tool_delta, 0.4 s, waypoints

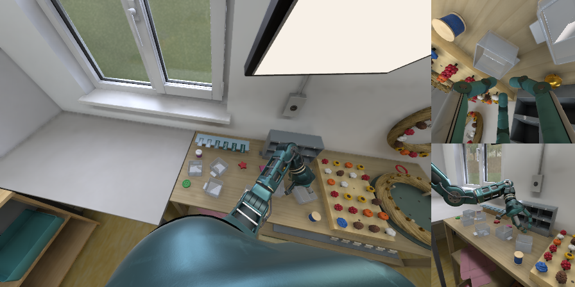R 421 674 302, 54 83 11, -20 0 98, 28, tips 0 -22 153, 19 11 152, -19 11 153. Base. Camera 765, 0 78 62, 100 0 0

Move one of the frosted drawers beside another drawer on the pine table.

R511500546500500500501t500500500i500501500m500500500 B500500500
